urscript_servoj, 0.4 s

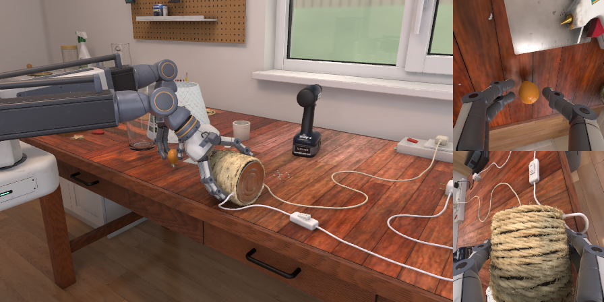R joints -60 91 258 -15 -51 168, 506 534 70, 50 46 -73, -6 -82 -56, 110, tips 0 -63 146, 12 64 147, -12 65 148. L joints 74 96 48 14 -99 103, 229 591 44, 21 -12 -97, 97 -7 22, 44, tips 0 31 146, 12 -30 147, -12 -29 147. Torso joints 483. Camera 1012 -130 422, -59 74 -33, 78 62 0
servoj([-1.0552, 1.5958, 0.258, -0.2637, -0.8883, 2.9406]) # right
rq_move(33) # right
set_thumb([0.000, -0.063, 0.146]) # right
set_index([0.012, 0.064, 0.147]) # right
set_middle([-0.012, 0.065, 0.148]) # right
servoj([1.2926, 1.6759, 0.048, 0.2364, -1.7270, 1.8006]) # left
rq_move(167) # left
set_thumb([0.000, 0.031, 0.146]) # left
set_index([0.012, -0.030, 0.147]) # left
set_middle([-0.012, -0.029, 0.147]) # left
set_torso([0.483])

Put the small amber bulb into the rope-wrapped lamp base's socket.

servoj([-1.0548, 1.5958, 0.258, -0.2614, -0.8880, 2.9407]) # right
rq_move(63) # right
set_thumb([0.000, -0.038, 0.148]) # right
set_index([0.012, 0.045, 0.150]) # right
set_middle([-0.012, 0.043, 0.150]) # right
servoj([1.2925, 1.6745, 0.048, 0.2359, -1.7245, 1.8000]) # left
rq_move(189) # left
set_thumb([0.000, 0.025, 0.146]) # left
set_index([0.012, -0.024, 0.147]) # left
set_middle([-0.012, -0.023, 0.147]) # left
